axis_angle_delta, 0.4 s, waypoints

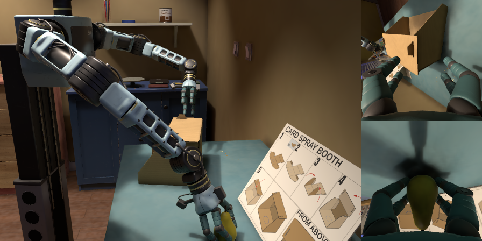R 611 -390 30, 48 -15 -87, 29 96 0, 45, tips 19 -30 131, 19 31 131, -19 30 131, -19 -29 131. L 476 250 214, -2 -71 -71, 2 71 -71, 83, tips 19 50 131, 19 -49 131, -19 -49 131, -19 49 131. Base. Camera 555 -1116 552, -8 96 -28, 100 8 -1

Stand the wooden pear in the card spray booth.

right position: 0.0 0.0 3.7; rotation: 0.03 -0.22 0.98 0.6; gripper: 2.8; thumb: 0.0 1.1 -0.2; index: 0.0 -1.9 -0.4; middle: 0.0 -1.8 -0.5; ring: 0.0 1.5 -0.4
left position: -0.1 -0.1 0.0; rotation: 0.47 0.56 0.68 0.2; gripper: 8.3; thumb: 0.0 0.0 0.0; index: 0.0 0.1 0.1; middle: 0.0 0.0 0.0; ring: 0.0 0.0 0.0
base: 0.0 0.0 0.0
